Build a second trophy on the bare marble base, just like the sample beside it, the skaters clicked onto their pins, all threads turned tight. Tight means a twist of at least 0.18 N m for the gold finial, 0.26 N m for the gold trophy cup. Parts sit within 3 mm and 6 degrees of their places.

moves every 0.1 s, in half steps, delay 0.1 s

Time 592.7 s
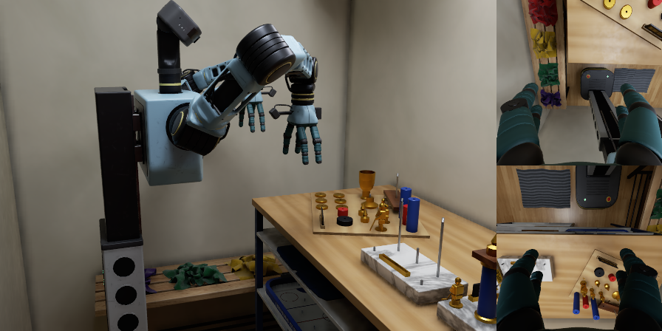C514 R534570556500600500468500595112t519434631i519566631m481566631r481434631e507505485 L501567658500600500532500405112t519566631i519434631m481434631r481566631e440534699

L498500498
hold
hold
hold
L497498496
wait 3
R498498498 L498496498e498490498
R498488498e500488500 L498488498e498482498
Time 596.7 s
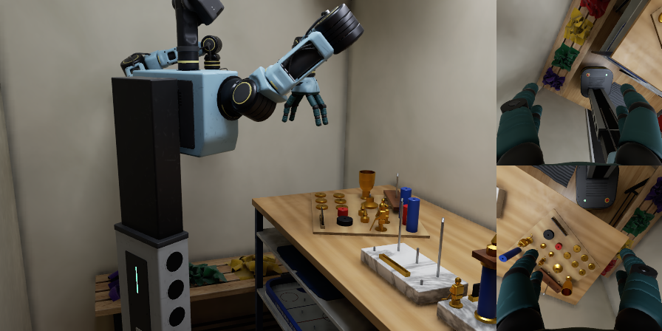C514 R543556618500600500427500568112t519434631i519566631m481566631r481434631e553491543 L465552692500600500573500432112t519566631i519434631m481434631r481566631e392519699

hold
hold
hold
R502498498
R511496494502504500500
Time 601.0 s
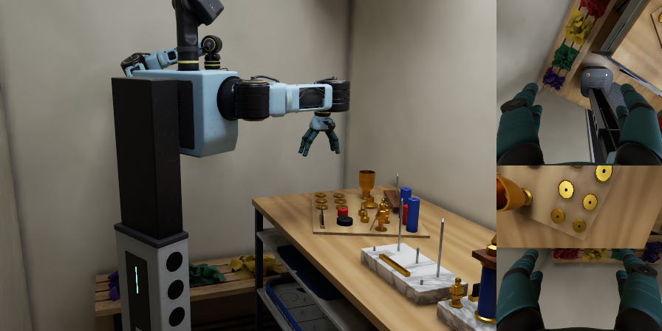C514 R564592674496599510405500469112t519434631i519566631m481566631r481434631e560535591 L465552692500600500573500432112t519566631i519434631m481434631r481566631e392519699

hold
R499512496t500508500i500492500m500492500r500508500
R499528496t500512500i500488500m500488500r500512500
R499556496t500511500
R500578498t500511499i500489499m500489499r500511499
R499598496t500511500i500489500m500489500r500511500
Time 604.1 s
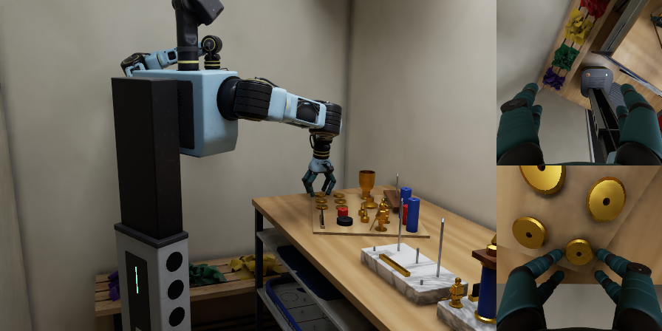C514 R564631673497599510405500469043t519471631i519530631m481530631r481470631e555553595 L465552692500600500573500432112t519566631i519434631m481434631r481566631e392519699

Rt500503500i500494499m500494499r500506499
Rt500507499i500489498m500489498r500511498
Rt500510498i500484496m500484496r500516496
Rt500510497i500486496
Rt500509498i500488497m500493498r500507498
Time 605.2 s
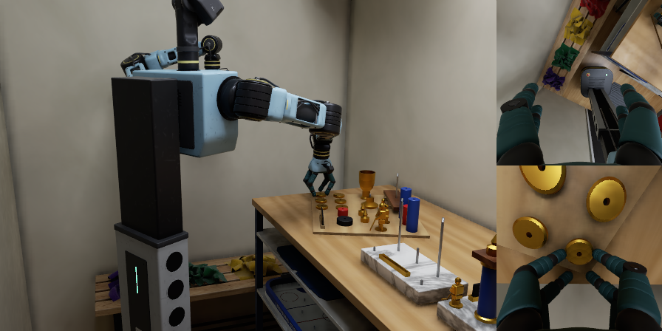C514 R564631673497599510405500469035t519475631i519526631m481519630r481481630e555553595 L465552692500600500573500432112t519566631i519434631m481434631r481566631e392519699

R500484498
R499466496i500497499
R500434490m500502500r500498500
R504408479500504500500t500502499i500497499
R510390457500508500500
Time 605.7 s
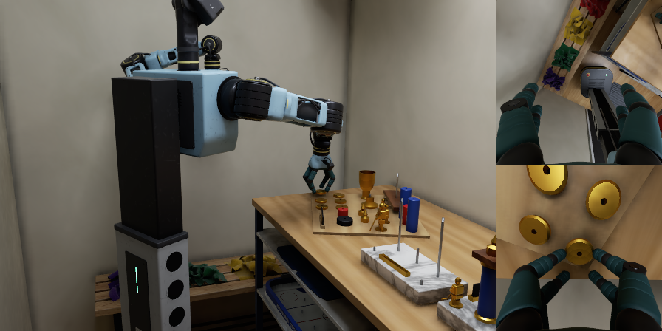C514 R564625673497599510405500469036t519474631i519526631m481522631r481478631e558548592 L465552692500600500573500432112t519566631i519434631m481434631r481566631e392519699

R516382429500514502500
R526380397498520502500t500501500
R533378371498524502500
R537380350498528500500
R539382341498530500500
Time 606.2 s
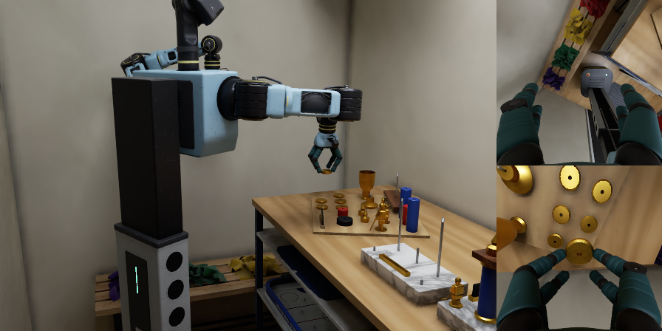C514 R568600655498599511402501480036t519474631i519526631m481523631r481477631e569537569 L465552692500600500573500432112t519566631i519434631m481434631r481566631e392519699

R538400337498532500500
R540422337496532503500
R538452337496532503500
R540476337496530503500
R540492337498532500500
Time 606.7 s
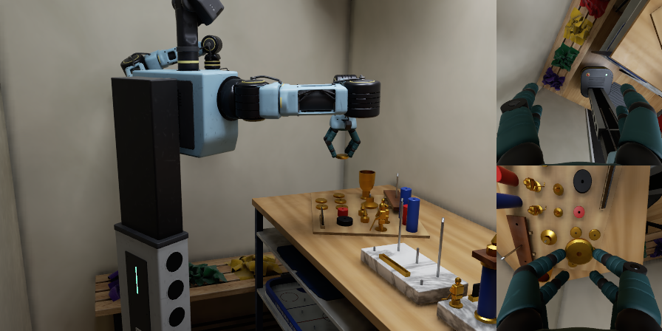C514 R577583623501599512400500503036t519474631i519526631m481523631r481477631e567533537 L465552692500600500573500432112t519566631i519434631m481434631r481566631e392519699

R540498337498532500500
R538500337498532500500
R539500339498532502500
R539500339496532503500
R539500339496532501500e416510409 Le504500501
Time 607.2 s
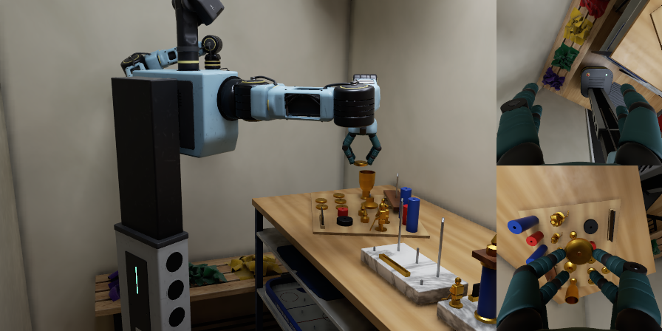C514 R585583590503599512403500525036t519474631i519526631m481523631r481477631e553534510 L465552692500600500573500432112t519566631i519434631m481434631r481566631e392519699

R538500337498532500500e415512421
R538500337498532500500e415514432
R538502337498532500500e421508445
R540500337498532500500e428510456
R540500337498532498500
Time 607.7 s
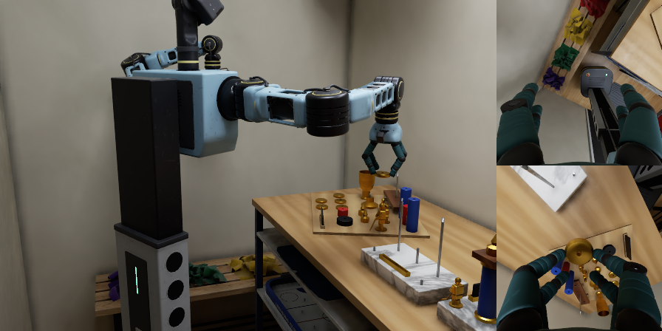C514 R593583557505599510411499546036t519474631i519526631m481523631r481477631e536536496 L465552692500600500573500432112t519566631i519434631m481434631r481566631e392519699

R538500337498532498500
R539500339498532498500
R539500339498532500500e471502488
R539500339498532500500e484500493
R537500341498532500500e493502497
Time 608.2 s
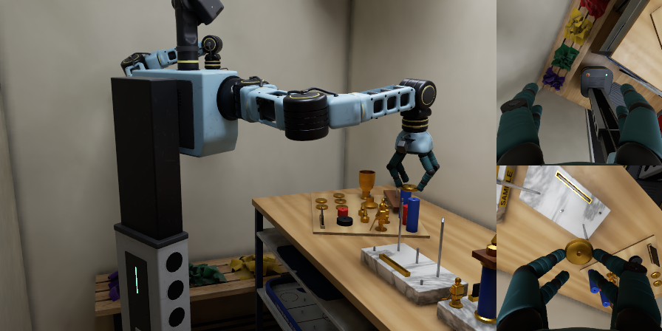C514 R602583524507599509424499565036t519474631i519526631m481523631r481477631e527537492 L465552692500600500573500432112t519566631i519434631m481434631r481566631e392519699

R532500357498528498500
R526502376498524498500
R518510409498518498500
R512518436496514499500
R505516466
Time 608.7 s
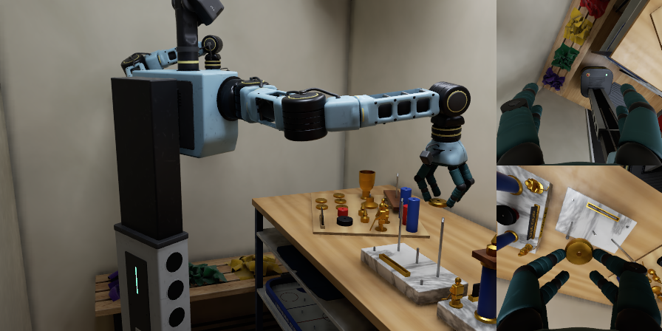C514 R608584498508599508436499577036t519474631i519526631m481523631r481477631e528536492 L465552692500600500573500432112t519566631i519434631m481434631r481566631e393519699

R503510483
R499502494
hold
hold
hold
hold
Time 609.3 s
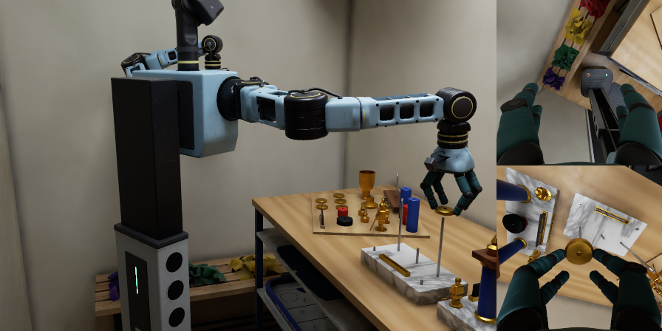C514 R609586495508599506438500578036t519474631i519526631m481523631r481477631e528536492 L465552692500600500573500432112t519566631i519434631m481434631r481566631e393519699

R496498501
R495498503
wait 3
R496502501
R496508501502500500500
R496514501
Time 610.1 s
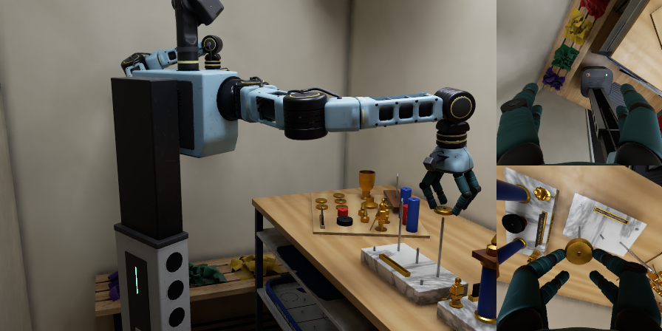C514 R609586495508599506438500578036t519474631i519526631m481523631r481477631e528536492 L465552692500600500573500432112t519566631i519434631m481434631r481566631e393519699

R496518499
R496516499
R496514499
Re500508500
hold
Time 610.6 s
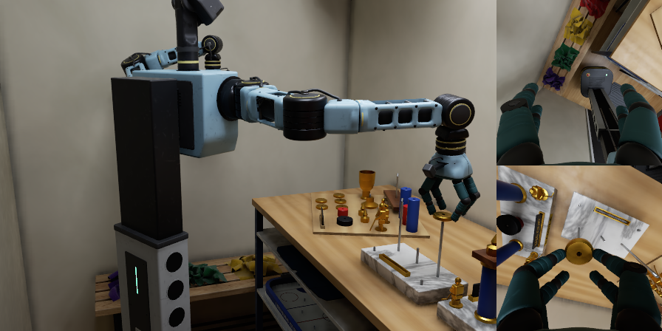C514 R609590495508599507438500578036t519474631i519526631m481523631r481477631e527537492 L465552692500600500573500432112t519566631i519434631m481434631r481566631e393519699

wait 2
R498498500
hold
R498500500
R500504500
R498506500
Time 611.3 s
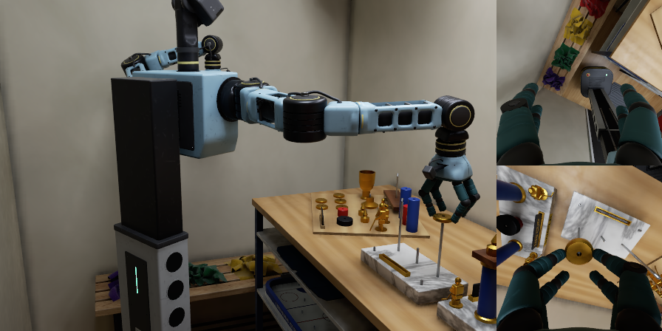C514 R609590495508599507438500578036t519474631i519526631m481523631r481477631e528537492 L465552692500600500573500432112t519566631i519434631m481434631r481566631e393519699

hold
R494502501
R494500499
R495500497
R497500496
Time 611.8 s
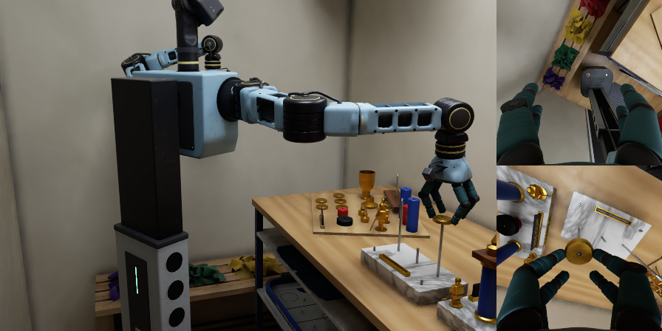C514 R609591495508599507438500578036t519474631i519526631m481523631r481477631e527538492 L465552692500600500573500432112t519566631i519434631m481434631r481566631e393519699

R500500498
R500500502
R498502502502500498500
R496508501506500491500
R491518498514500481500
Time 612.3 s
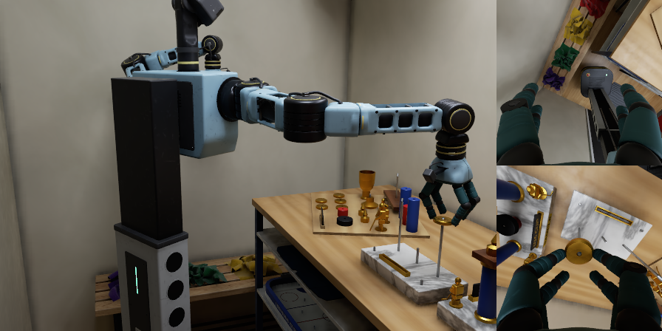C514 R609592496509599507438500578036t519474631i519526631m481523631r481477631e528538492 L465552692500600500573500432112t519566631i519434631m481434631r481566631e393519699

R491528496525500470500
R489536494531500463500e432552485
R489538494534500458500
R489542494534500456500
R489544494534500456500
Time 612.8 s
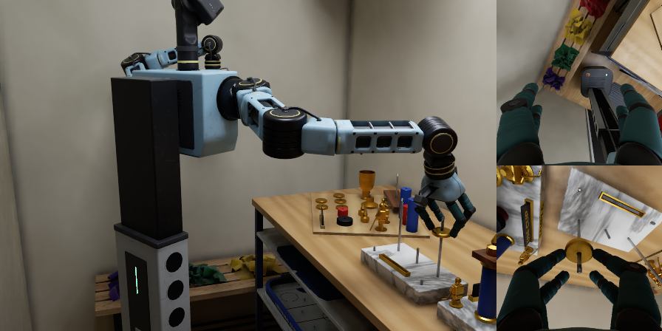C514 R608598495531592525438499578036t519474631i519526631m481523631r481477631e517545490 L465552692500600500573500432112t519566631i519434631m481434631r481566631e393519699

R491548494529500461500
R491550496523500471500
R493556497514500481500
R496558501
R498562500e505510503
